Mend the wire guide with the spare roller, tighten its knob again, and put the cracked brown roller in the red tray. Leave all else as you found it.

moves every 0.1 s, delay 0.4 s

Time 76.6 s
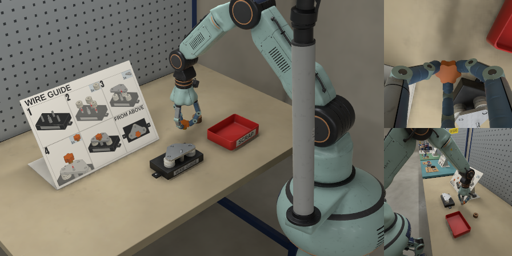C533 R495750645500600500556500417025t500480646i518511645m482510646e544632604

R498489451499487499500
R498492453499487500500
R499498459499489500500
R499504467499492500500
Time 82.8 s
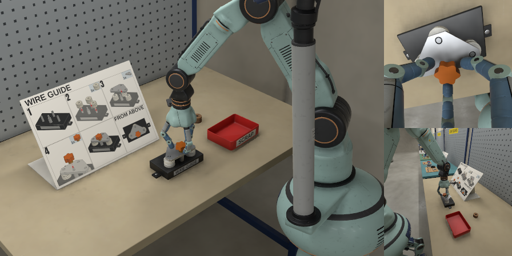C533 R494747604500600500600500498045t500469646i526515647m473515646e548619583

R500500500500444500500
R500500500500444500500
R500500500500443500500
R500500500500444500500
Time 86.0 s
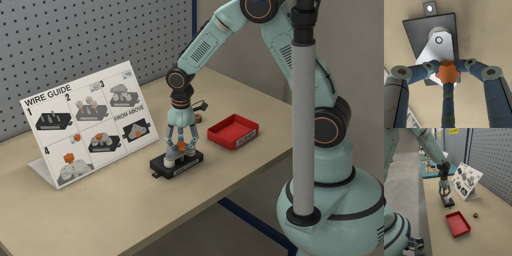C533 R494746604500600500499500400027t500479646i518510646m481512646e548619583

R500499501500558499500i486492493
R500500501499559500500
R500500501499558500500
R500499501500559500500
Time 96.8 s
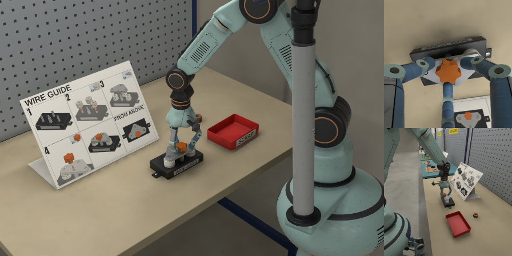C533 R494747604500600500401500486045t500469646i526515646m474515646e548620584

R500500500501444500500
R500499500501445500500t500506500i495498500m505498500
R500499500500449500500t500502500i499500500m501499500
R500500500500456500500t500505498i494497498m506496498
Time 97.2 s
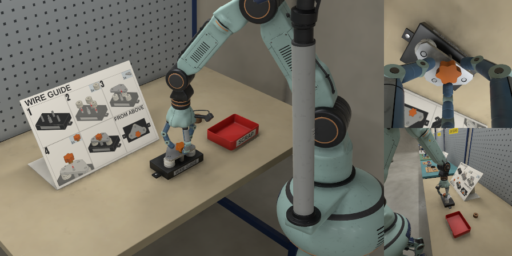C533 R494747604500600500445500416045t500469646i526515646m474515646e548620583

R500501500500470500500t500505500i496498500m504498500
R500500500500483500500t500503501i497498501
R500500500500492500500t500502501i498499501m502499501
Rt500503500i497498500m503498500
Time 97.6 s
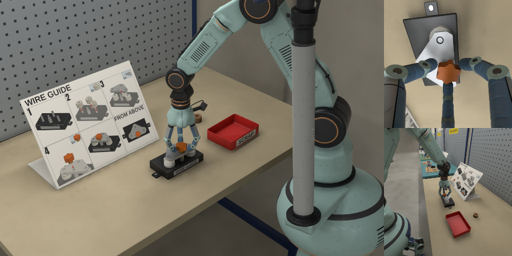C533 R494746604500600500520500402039t500473646i524514646m476514646e548620583

R500500500500510500500t500503499i496498499m503498499
R500500500500524500500t500507497i492495496m508495496
R500500500500540500500t500508496i490495495m510494495
R500500500500553500500t500507497
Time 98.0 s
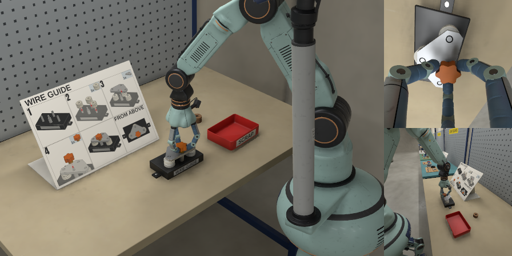C533 R494747604500600500542500409031t500477647i520512646m479512646e548620583

R500499500500558500500t500507497m509493496
R500499500500559500500t500508497i489495495m510492495
R500500500499559500500t500510496i487494494m512491494
R500500500499559500500i486493494
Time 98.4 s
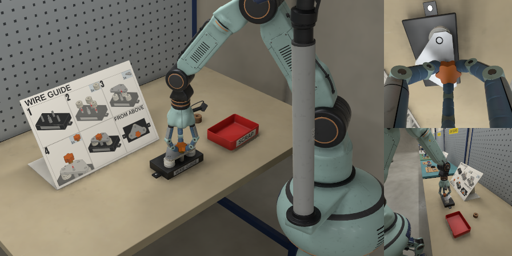C533 R494747604500600500500500400026t500479646i519510646m482512646e548620583

R500499500500559500500
R500499500500558500500
R500500501500559500500
R500500501499559500500
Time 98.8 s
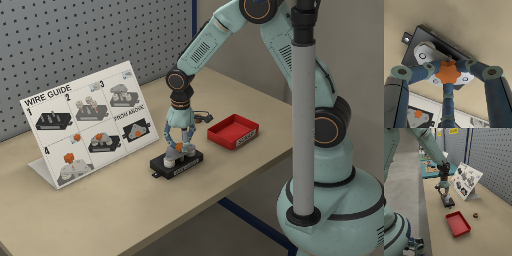C533 R494747604500600500423500436026t500480646i518510646m482511646e548620583

R500499501499558500500
R500500501500559500500
R500500501500560500500
R501499500500559500500i486495493
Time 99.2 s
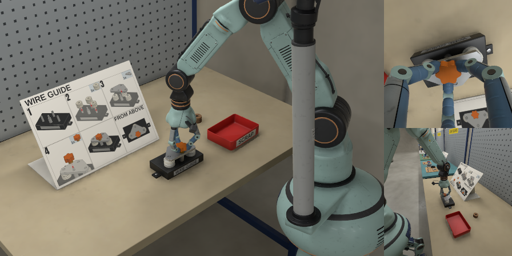C533 R494747604500600500402500519026t500480646i518510646m482511646e548620583

R501500501500559500500
R500500501500559500500
R501500501499558500500
R501500500499559500500
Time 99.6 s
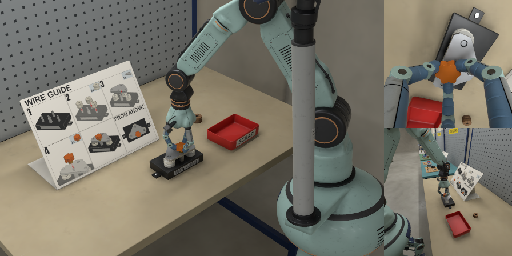C533 R494747604500600500442500582026t500479646i518509646m482511646e547620583

R501500500500559500500
R501500500500559500500
R501500500500558500500
R500500500500557500500t500508497i490496496m509494496
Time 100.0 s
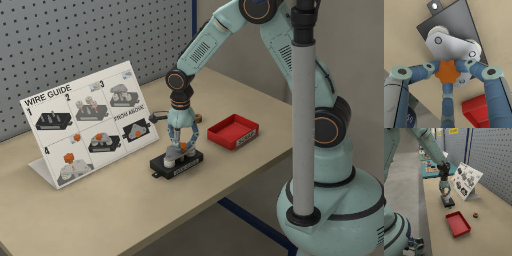C533 R494747604500600499536501593025t500479646i518510646m482510646e547620584

R500500500500550500500t500503499i497499499m503498499
R500500500500540500500t500499500i501500500m499500500
R500500500500523500500t500497500i503501500m498501500
Rt500495500i504503500m496502500
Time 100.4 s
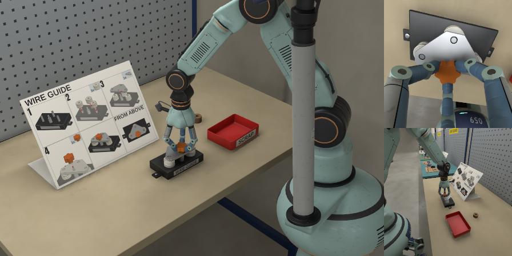C533 R494747604500600500595500532025t500479646i518510645m482510646e548620583

Rt500492500i507505500m493504500
Rt500494500
hold
R500500500500498500500
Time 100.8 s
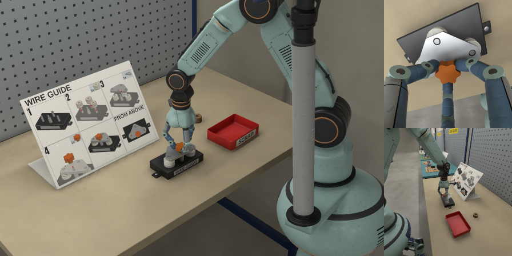C533 R494747604500600500599500484031t500476646i520510646m480511646e548620583

R500500500500486500500
R500500500500472500500
R500500500500459500500
R500500500500449500500
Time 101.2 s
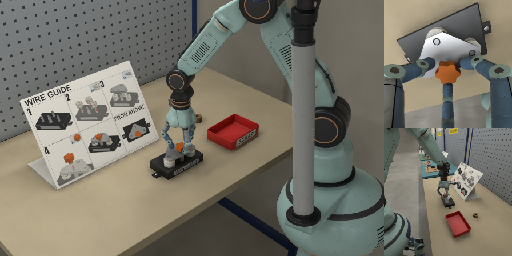C533 R494747604500600500599500485045t500470646i526515646m474515646e548620583

R500500500500444500500
R500500501501443500500
R500500501501444500500
R500500500500444500500
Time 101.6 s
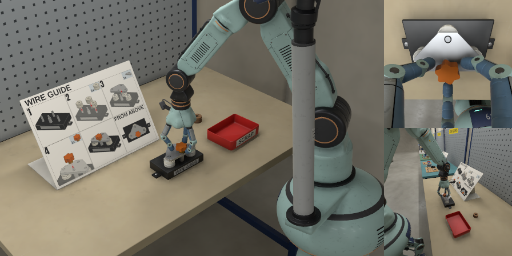C533 R494747604500600500595500531045t500469646i527515646m473515646e548620583

R500500500500443500500
R501500500500443500500
R500499500500444500500
R500499500500443500500
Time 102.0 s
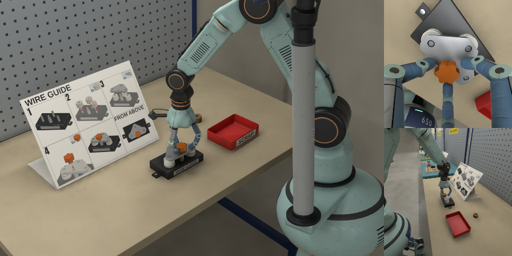C533 R494747604500600500540500592045t500469646i527515646m473515646e548620583

R500500500501443500500
R500501500501443500500
R500500500500444500500
R500500500500443500500
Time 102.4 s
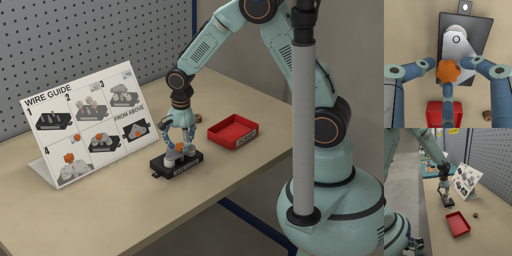C533 R494747604500600500458500591045t500469646i527515646m473515646e548620584

R500500500500444500500
R500500500500443500500
R500500500501444500500
R500500500501444500500
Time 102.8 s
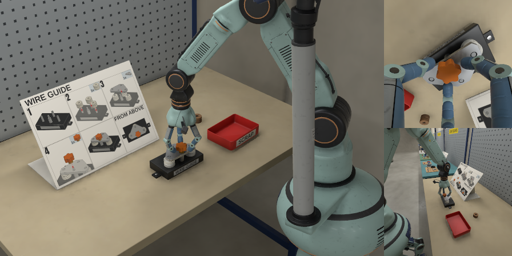C533 R494747604500600500404500528045t500469646i527515646m473515646e548620583

R500500499500443500500
R500500500500443500500
R500500500501444500500
R500500500501445500500t500505500i496498500m504498500
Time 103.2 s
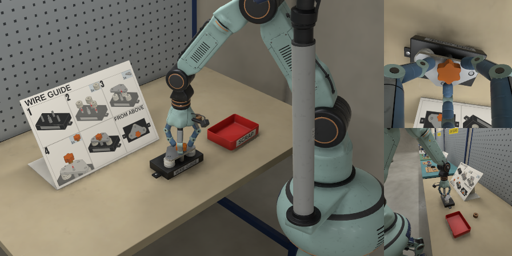C533 R494747604500600500416500446045t500469646i527515646m473515646e548620584

R500500500500450500500t500511500i491495500m510495500
R500500500500457500500t500511500i491495500
R500500500500470500500t500504498i494497498m506497498
R500500500500483500500t500515492i481490489m520488488
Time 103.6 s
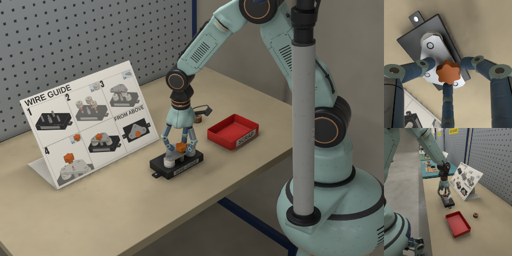C533 R494747604500600500485500401045t500470646i527515646m473515646e548620583

R500500500500492500500t500525484i470483477m531482476
R500499500500498500500t500519489i477486484m525486483
R500498500500510500500t500518490i478486485m524487484
R500498500500524500500m524487485
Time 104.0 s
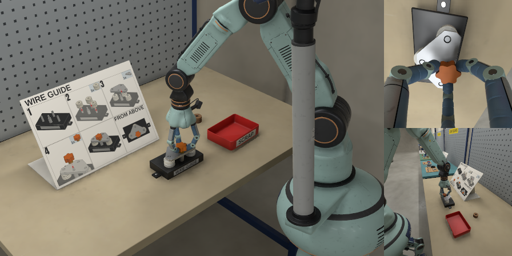C533 R494747604500600500536500407029t500478647i519511646m480512647e547620583

R501498500500539500500i478486486
R501498500500550500500
R500498500500555500500t500519490i476485484m525485483
R500498500500556500500t500522487i473483480m529483479
